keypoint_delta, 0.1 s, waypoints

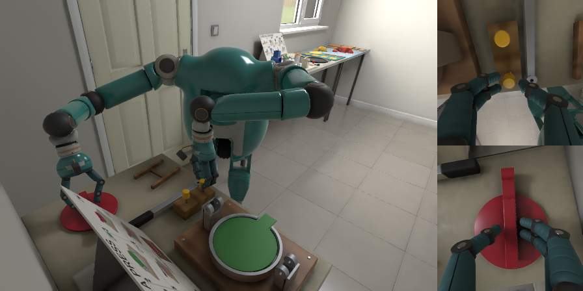R -367 535 549, 26 92 -30, -77 0 -64, 31, tips 0 -24 146, 12 24 147, -12 24 147. L -32 492 617, 0 100 0, -59 0 80, 29, tips 0 23 146, 12 -24 147, -12 -22 147. Base. Camera 579, 2 51 86, 100 -4 0

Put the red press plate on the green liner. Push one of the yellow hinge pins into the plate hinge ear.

R503508498487500488510500509t500509500i500492500m500492500 L500509499509500489490500515t500491500i500508500m500509500 B500500500
